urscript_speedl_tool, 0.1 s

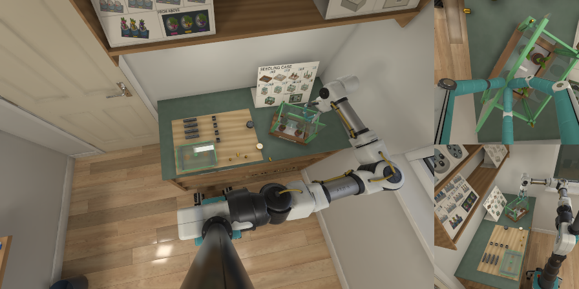R 504 870 491, -5 100 4, 35 -2 94, 2, tips 0 -8 195, 5 5 195, -5 5 195. Base. Camera 1161, -1 93 36, 100 1 0

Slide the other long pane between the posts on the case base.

speedl(in_tool([0.011, 0.004, 0.130, 0.01, -0.11, 0.00]), a=5)
rq_move(254)
set_thumb([0.000, 0.000, 0.000])
set_index([0.000, 0.000, 0.000])
set_middle([0.000, 0.000, 0.000])
set_base([0.000, 0.000, 0.00])
